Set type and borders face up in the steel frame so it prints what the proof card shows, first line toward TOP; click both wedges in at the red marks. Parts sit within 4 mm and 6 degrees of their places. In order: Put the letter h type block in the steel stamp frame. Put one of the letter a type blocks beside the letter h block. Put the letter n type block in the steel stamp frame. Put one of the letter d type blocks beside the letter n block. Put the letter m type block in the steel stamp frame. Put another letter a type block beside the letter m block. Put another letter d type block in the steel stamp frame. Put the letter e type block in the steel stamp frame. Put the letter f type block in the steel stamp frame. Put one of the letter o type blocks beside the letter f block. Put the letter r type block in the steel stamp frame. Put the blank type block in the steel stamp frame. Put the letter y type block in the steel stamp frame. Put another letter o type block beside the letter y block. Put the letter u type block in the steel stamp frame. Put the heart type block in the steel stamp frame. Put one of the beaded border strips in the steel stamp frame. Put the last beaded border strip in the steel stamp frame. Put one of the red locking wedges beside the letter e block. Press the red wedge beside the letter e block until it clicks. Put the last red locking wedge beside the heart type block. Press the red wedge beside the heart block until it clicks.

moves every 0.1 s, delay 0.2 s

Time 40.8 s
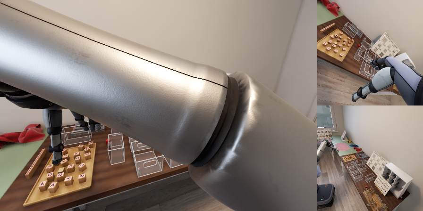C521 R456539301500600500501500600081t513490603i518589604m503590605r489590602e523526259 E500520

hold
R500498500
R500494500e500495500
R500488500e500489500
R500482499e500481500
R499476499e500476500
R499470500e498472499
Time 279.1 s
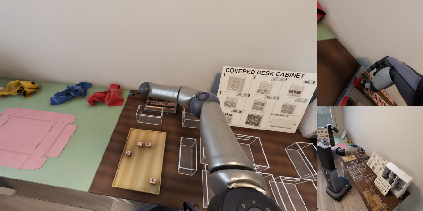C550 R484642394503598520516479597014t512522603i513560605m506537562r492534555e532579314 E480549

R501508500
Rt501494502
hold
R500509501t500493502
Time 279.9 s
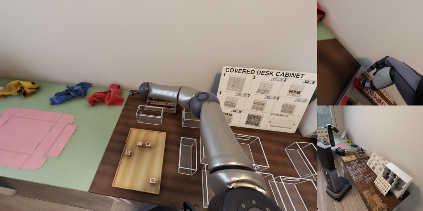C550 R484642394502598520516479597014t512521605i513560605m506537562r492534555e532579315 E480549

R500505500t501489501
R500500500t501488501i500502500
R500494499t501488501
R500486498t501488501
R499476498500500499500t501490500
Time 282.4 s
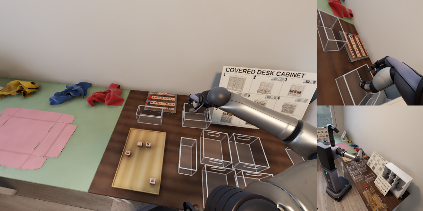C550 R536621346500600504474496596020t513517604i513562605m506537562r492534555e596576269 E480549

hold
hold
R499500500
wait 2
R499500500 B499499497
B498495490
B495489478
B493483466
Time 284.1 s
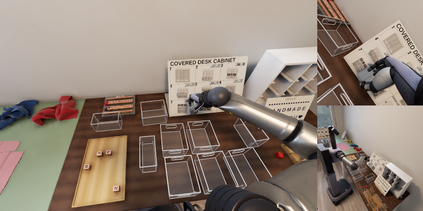C550 R536621346500600503474497596020t513517604i513562605m506537562r492534555e596576269 E480549

B481463419
B481464423
B483466429
B485470437
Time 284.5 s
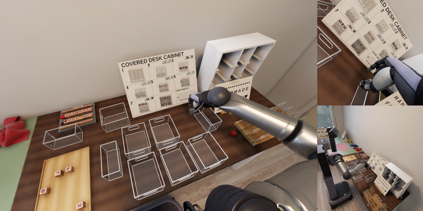C550 R536621346499600503474497596020t513517604i513562605m506537562r492534555e596576269 E480549

B487475446
B490479456
B493484467
B496490478
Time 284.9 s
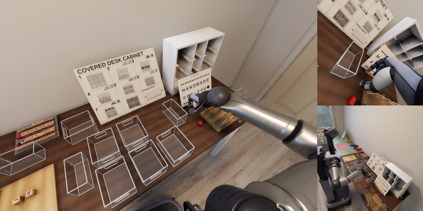C550 R536621346499600503474497596020t513517604i513562605m506537562r492534555e595576269 E480549

hold
hold
hold
hold
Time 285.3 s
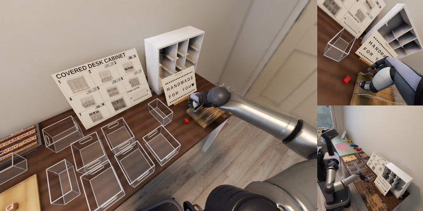C550 R536621346499600503474497596020t513517604i513562605m506537562r492534555e595576270 E480549

hold
hold
hold
R495504500
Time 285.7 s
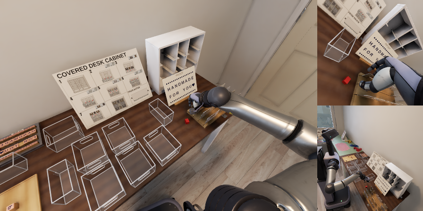C550 R536621346500600503474497596020t513517604i513562605m506537562r492534555e596576269 E480549

R493510499
R493522500500501500500
R495532500
R497540500
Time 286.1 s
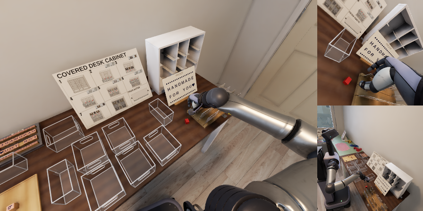C550 R535623346500600503474497596020t513517604i513562605m506537562r492534555e596576270 E480549

R499542499
R499535499
R499525499
R499514499
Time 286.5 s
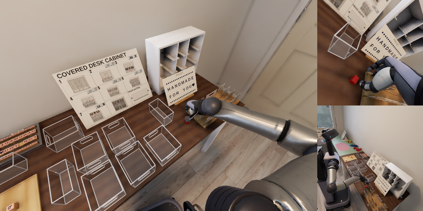C550 R534635346500600503475497597020t513517604i513562605m506537562r492534555e595576272 E480549

hold
hold
hold
hold
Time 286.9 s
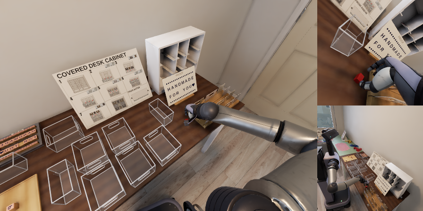C550 R534640346500600503475497597020t513517604i513562605m506537562r492534555e594576274 E480549

R499504500
R499509500
R499514500
R499516500
R499514500
R499512499500501500500
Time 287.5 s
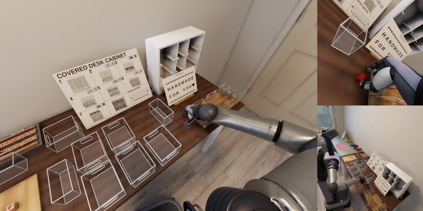C550 R534642346500600503475497597020t513517604i513562605m506537562r492534555e594576274 E480549

R499507499
hold
hold
hold
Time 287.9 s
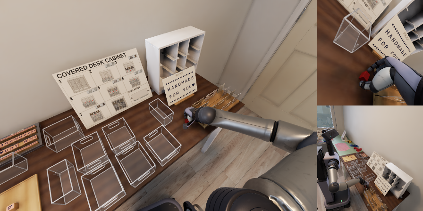C550 R534646346499600503475497597020t513517604i513562605m506537562r492534555e593576276 E480549

Rt500504500i500497500
Ri500496500
Rt500504500i500496500
Rt500504500i500496500
Rt500504500i500496500
